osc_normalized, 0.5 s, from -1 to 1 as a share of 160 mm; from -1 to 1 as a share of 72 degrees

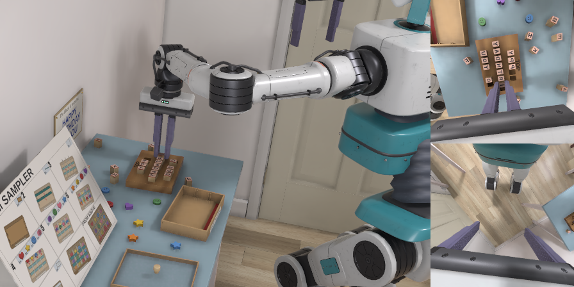R 371 20 295, 0 0 -100, 0 100 0, 128. L 362 503 39, 0 0 -100, 69 72 0, 16. Base. Camera -838 1317 817, 69 -57 -45, -58 -80 12

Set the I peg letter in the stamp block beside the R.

[0.000, 0.000, 0.000, 0.000, 0.000, 0.000, -1.00, -0.012, -0.005, -0.073, 0.000, -0.002, 0.002, 1.00, 0.000, 0.000, 0.000]
